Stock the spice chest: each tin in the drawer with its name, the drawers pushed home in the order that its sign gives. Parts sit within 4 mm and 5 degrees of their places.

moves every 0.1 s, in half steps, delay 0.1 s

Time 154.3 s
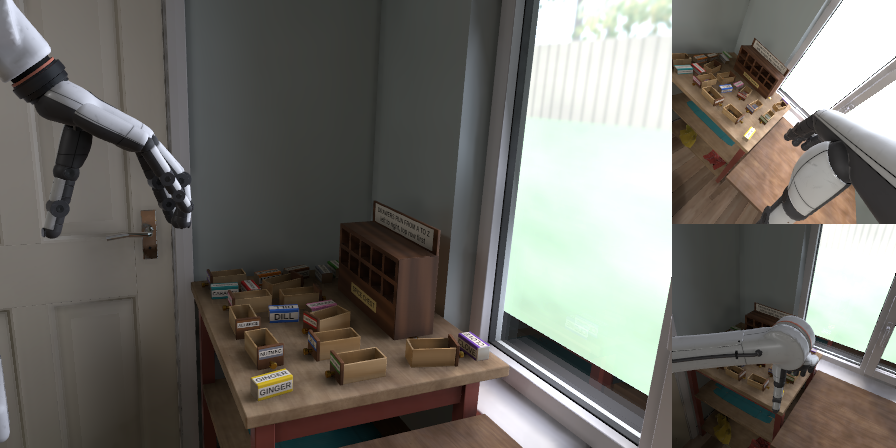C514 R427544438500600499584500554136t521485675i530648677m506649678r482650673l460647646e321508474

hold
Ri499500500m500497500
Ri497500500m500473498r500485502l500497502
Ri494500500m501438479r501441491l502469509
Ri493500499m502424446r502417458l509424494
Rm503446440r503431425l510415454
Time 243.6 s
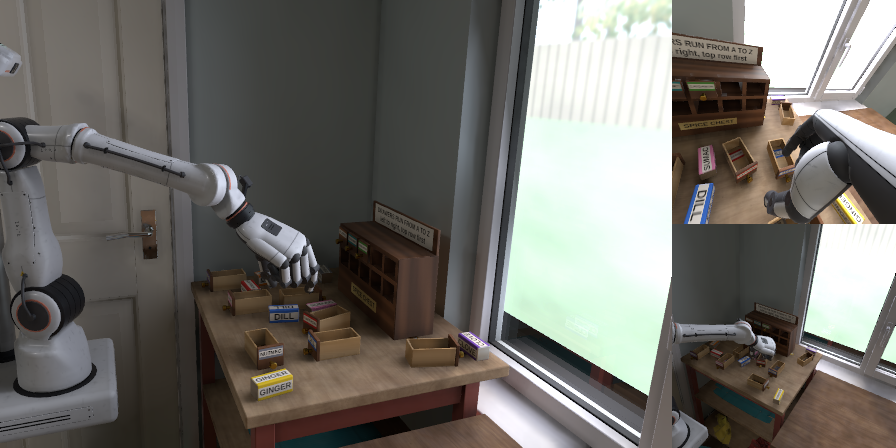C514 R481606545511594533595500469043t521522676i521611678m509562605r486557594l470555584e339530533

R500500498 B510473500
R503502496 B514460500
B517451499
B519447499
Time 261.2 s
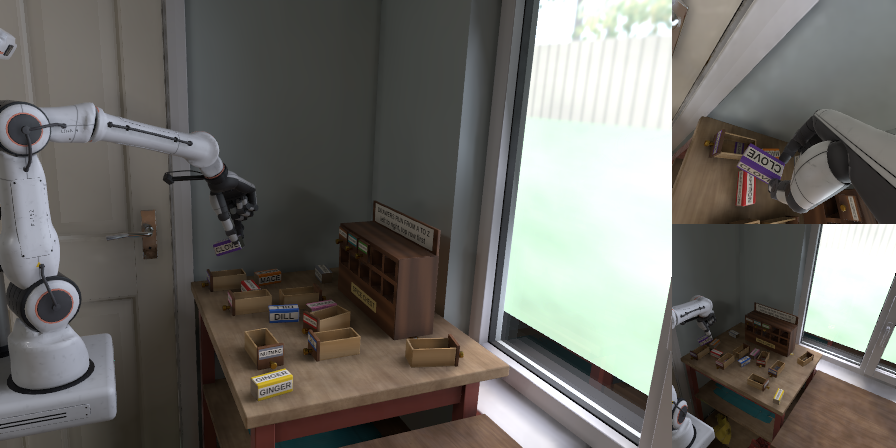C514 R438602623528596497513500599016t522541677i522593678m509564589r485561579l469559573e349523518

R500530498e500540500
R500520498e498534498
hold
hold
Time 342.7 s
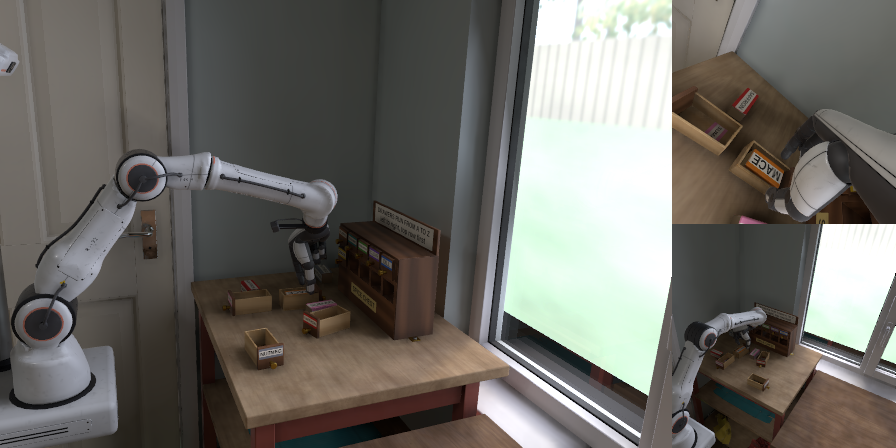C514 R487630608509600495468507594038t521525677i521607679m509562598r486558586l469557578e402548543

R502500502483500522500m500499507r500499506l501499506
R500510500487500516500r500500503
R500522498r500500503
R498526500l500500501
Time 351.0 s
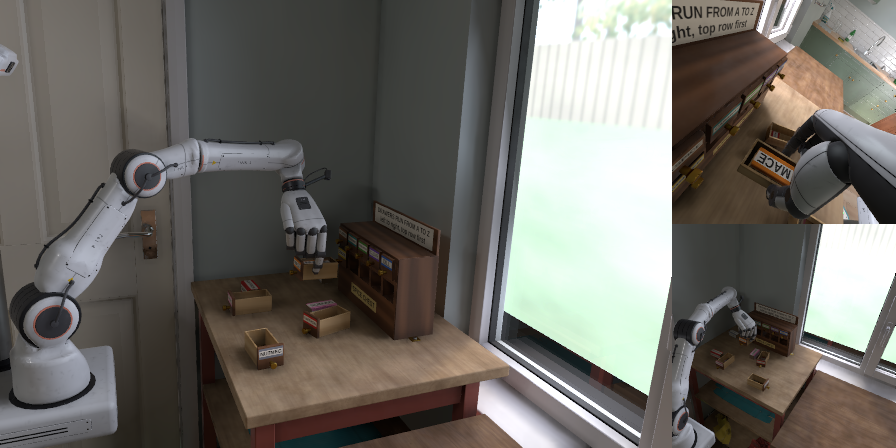C514 R491612603501599513538511408030t522532676i522601678m509564588r485561579l469560572e395549557

R548498515503500494500
R542498514507502493500
R529496508
hold
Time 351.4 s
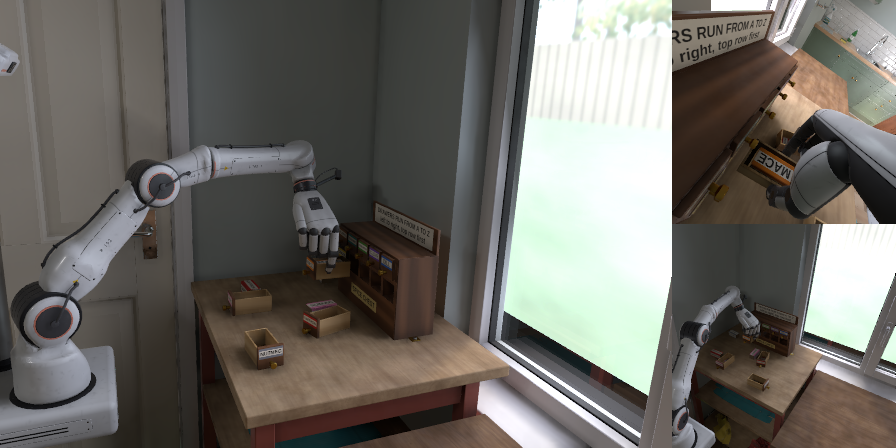C514 R500613606504599514538512408030t522532676i522601678m509564588r485561579l469560572e400554561

hold
R498498498
hold
hold
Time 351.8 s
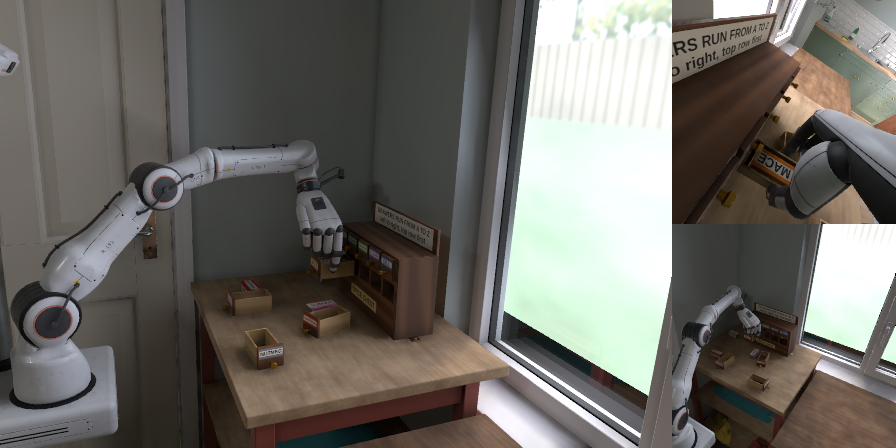C514 R502612607505599515538512408030t522532676i522601678m509564588r485561579l469560572e401555561

hold
R502496500500500498500
R506498501
R508498501
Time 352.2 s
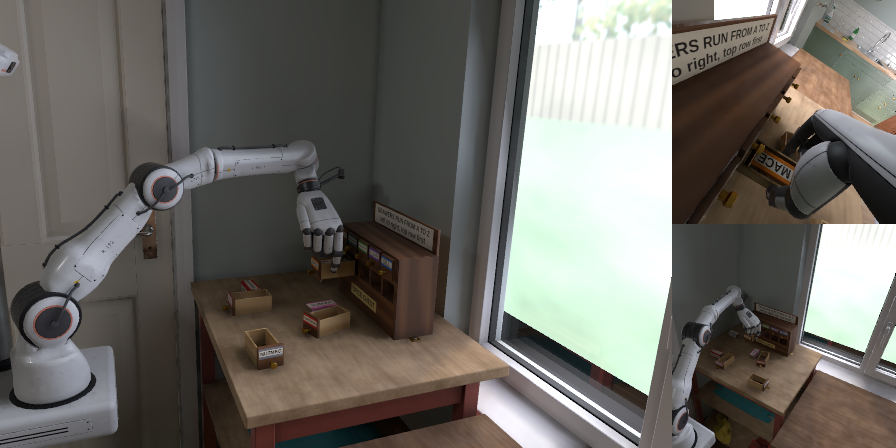C514 R503612607506599515538512408030t522532676i522601678m509564588r485561579l469560572e401555561

R508498501
R508496501
R508498501
R508498501
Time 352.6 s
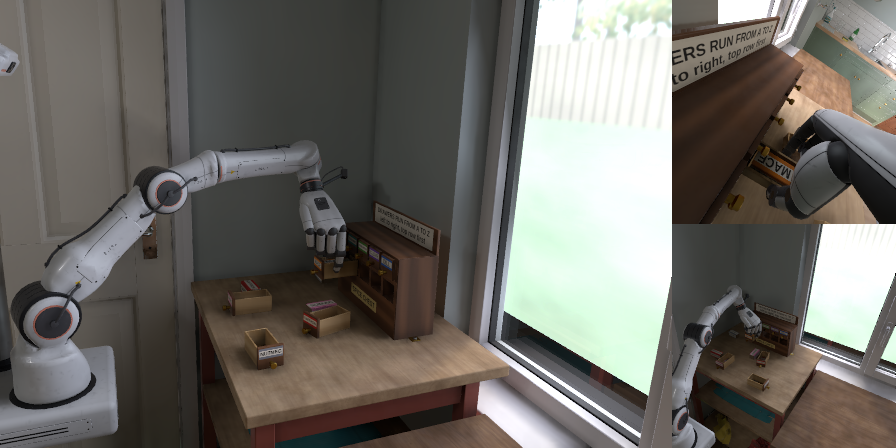C514 R505613608506599515538512408030t522532676i522601678m509564588r485561579l469560572e404559563

R508498501
R510496501
R510498501
R510498501
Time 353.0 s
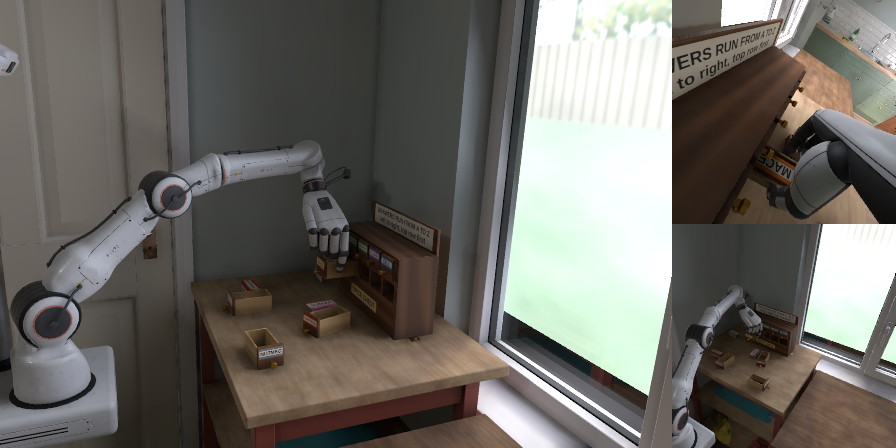C514 R507613609505599515538512408030t521532676i522601678m509564588r485561579l469560572e406561564

R510498501
R510498501
R508498501
R504498501
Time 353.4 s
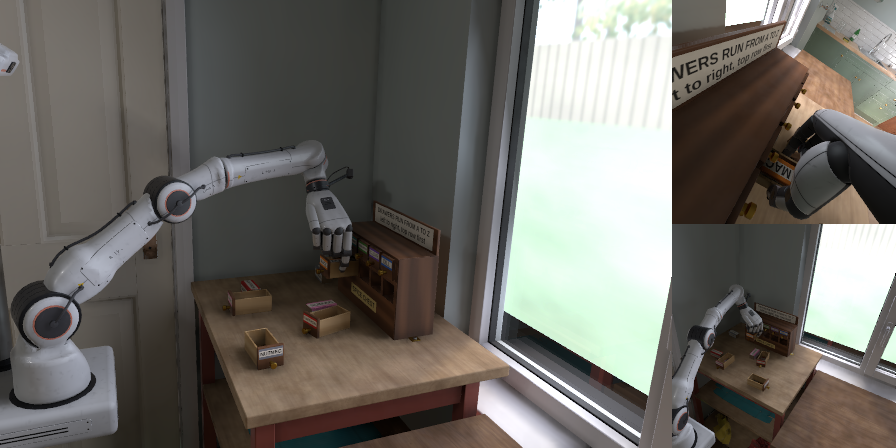C514 R509613610506599515538512408030t521532676i522601678m509564588r485561579l469560572e407564565

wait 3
Rt502514497i501486497
R498498498t501500500i500499500
Rt500499500i500501500
Rt500499500i500501500
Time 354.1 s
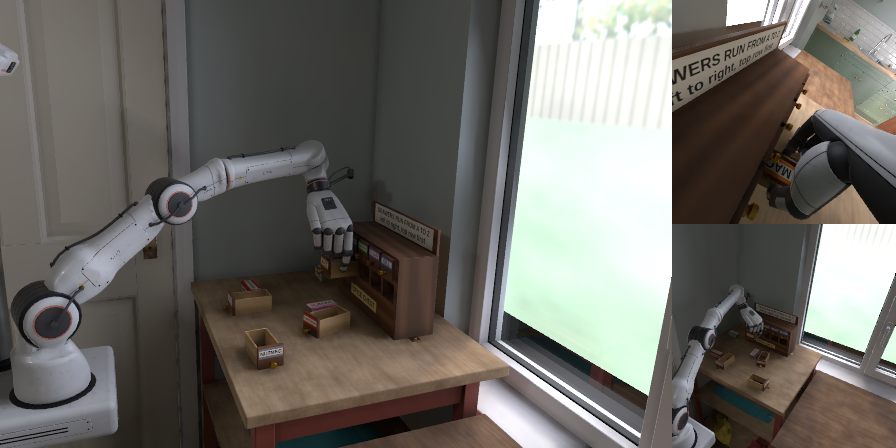C514 R509613610506599515538512408032t521530676i521602678m509564588r485561579l469560572e408565566

Rt500499500i500502500
R496498497t500498500i500502500
R481498491500498498500t500492500i500508500m500498506r500497504l501497503
R464500484503496496500i500506500m500497510r501496505l500498503
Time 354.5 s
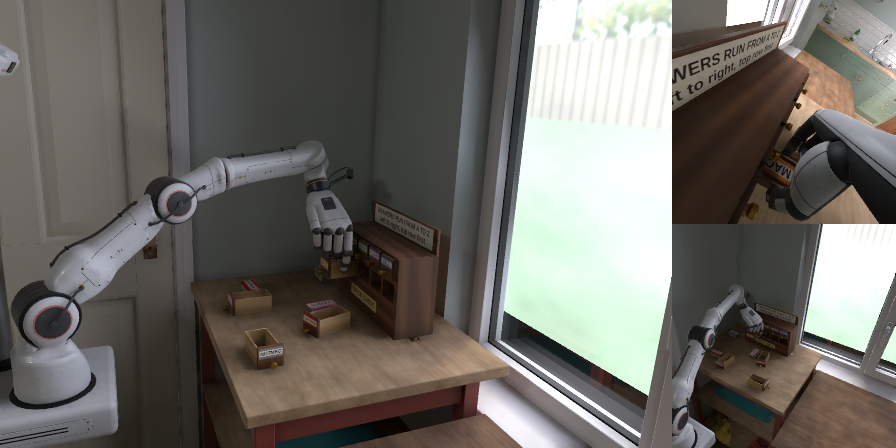C514 R509613610506599515538512408035t521528676i521605678m509564589r485561580l469560572e408564566

R451498478503492494500t500495500m500498512r500498509l500498506
R443500475503490494500m500500509r500499506l501499504
R437500474503488494500m499500506l502497505
R442504485503482490500m499500504r500500503l501499505
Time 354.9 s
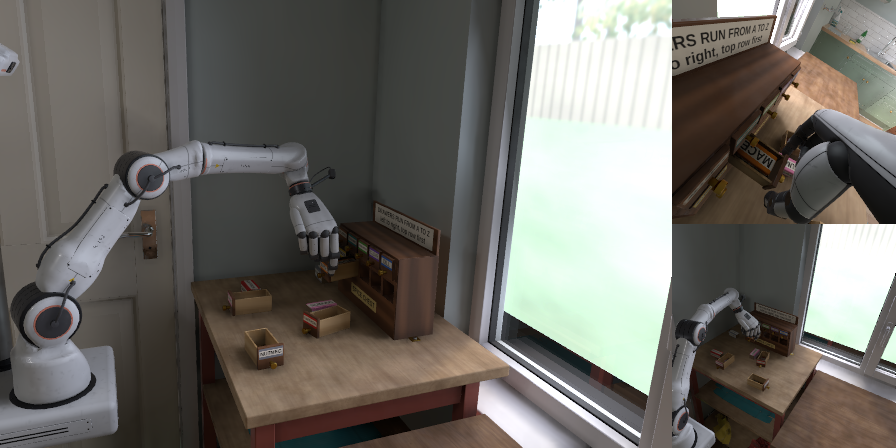C514 R498613606509598518545512411043t521522676i521611678m509562602r486557589l469557579e395548557

R444510496506474487500r500500503l501499505
R447512504508468485500r500500503l500500503
R452510507510468485500r500500503
R464508511512472490500l500500501
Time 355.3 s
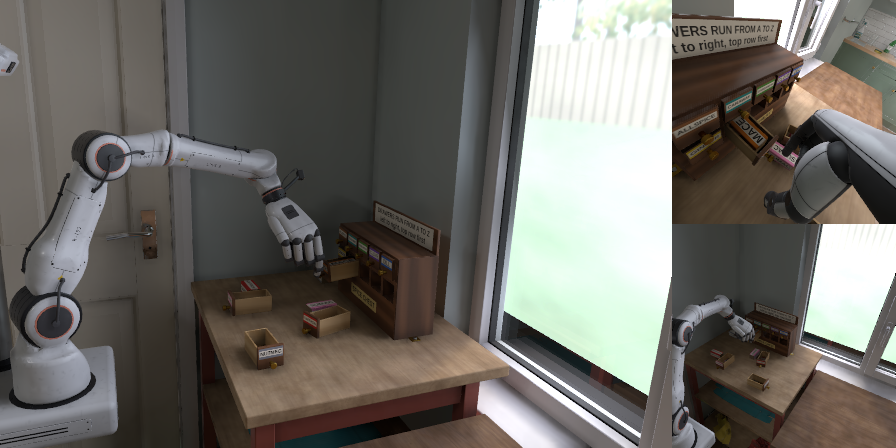C514 R487615606514595526563511423043t521522676i521611678m508562605r486557592l470555584e378536545

R478504515509478491500
R498500514505488495500
R513498510
R523500508
